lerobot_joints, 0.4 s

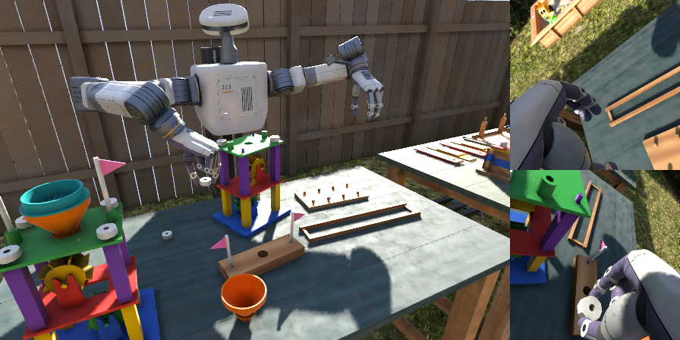R joints 103 55 -102 84 126 -66 -54, 581 -256 225, 1 0 -100, 25 97 0, 13, tips 15 27 124, 15 64 125, 7 45 62, -10 41 57, -22 41 51. L joints 124 77 -102 123 81 -78 48, 479 320 302, 0 0 -100, -100 0 0, 60, tips 15 -9 124, 24 -84 125, 6 -84 125, -10 -40 66, -22 -40 59. Torso joints 590. Base. Camera 1243 -389 529, -85 34 -40, 39 92 -4
{"right_j1.pos": 103.4, "right_j2.pos": 55.1, "right_j3.pos": -101.6, "right_j4.pos": 83.8, "right_j5.pos": 126.3, "right_j6.pos": -65.9, "right_j7.pos": -53.6, "right_grip.pos": 13, "right_thumb_x.pos": 15.0, "right_thumb_y.pos": 26.6, "right_thumb_z.pos": 124.1, "right_index_x.pos": 15.4, "right_index_y.pos": 64.3, "right_index_z.pos": 125.4, "right_middle_x.pos": 6.6, "right_middle_y.pos": 44.8, "right_middle_z.pos": 62.5, "right_ring_x.pos": -10.0, "right_ring_y.pos": 41.3, "right_ring_z.pos": 56.6, "right_little_x.pos": -21.6, "right_little_y.pos": 41.4, "right_little_z.pos": 51.2, "left_j1.pos": 123.5, "left_j2.pos": 77.0, "left_j3.pos": -102.1, "left_j4.pos": 123.5, "left_j5.pos": 80.6, "left_j6.pos": -77.6, "left_j7.pos": 47.8, "left_grip.pos": 63, "left_thumb_x.pos": 14.9, "left_thumb_y.pos": -9.2, "left_thumb_z.pos": 124.4, "left_index_x.pos": 23.9, "left_index_y.pos": -84.2, "left_index_z.pos": 125.5, "left_middle_x.pos": 6.1, "left_middle_y.pos": -84.3, "left_middle_z.pos": 125.3, "left_ring_x.pos": -9.6, "left_ring_y.pos": -40.2, "left_ring_z.pos": 65.6, "left_little_x.pos": -21.6, "left_little_y.pos": -39.5, "left_little_z.pos": 59.0, "t1.pos": 589.9, "forward.pos": 0.0, "left.pos": 0.0, "turn_left.pos": 0.0}

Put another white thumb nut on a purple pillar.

{"right_j1.pos": 108.9, "right_j2.pos": 46.2, "right_j3.pos": -97.7, "right_j4.pos": 85.5, "right_j5.pos": 133.7, "right_j6.pos": -76.8, "right_j7.pos": -58.3, "right_grip.pos": 0, "right_thumb_x.pos": 16.0, "right_thumb_y.pos": 41.0, "right_thumb_z.pos": 120.4, "right_index_x.pos": 17.2, "right_index_y.pos": 50.7, "right_index_z.pos": 121.5, "right_middle_x.pos": 6.6, "right_middle_y.pos": 44.9, "right_middle_z.pos": 62.3, "right_ring_x.pos": -10.1, "right_ring_y.pos": 42.4, "right_ring_z.pos": 56.1, "right_little_x.pos": -21.2, "right_little_y.pos": 41.4, "right_little_z.pos": 51.0, "left_j1.pos": 123.5, "left_j2.pos": 76.9, "left_j3.pos": -102.1, "left_j4.pos": 123.5, "left_j5.pos": 80.6, "left_j6.pos": -77.6, "left_j7.pos": 47.9, "left_grip.pos": 62, "left_thumb_x.pos": 14.8, "left_thumb_y.pos": -9.1, "left_thumb_z.pos": 124.4, "left_index_x.pos": 23.8, "left_index_y.pos": -84.8, "left_index_z.pos": 125.5, "left_middle_x.pos": 6.1, "left_middle_y.pos": -84.6, "left_middle_z.pos": 125.4, "left_ring_x.pos": -9.6, "left_ring_y.pos": -40.3, "left_ring_z.pos": 64.8, "left_little_x.pos": -21.4, "left_little_y.pos": -39.5, "left_little_z.pos": 59.1, "t1.pos": 589.9, "forward.pos": 0.1, "left.pos": 0.1, "turn_left.pos": 0.0}
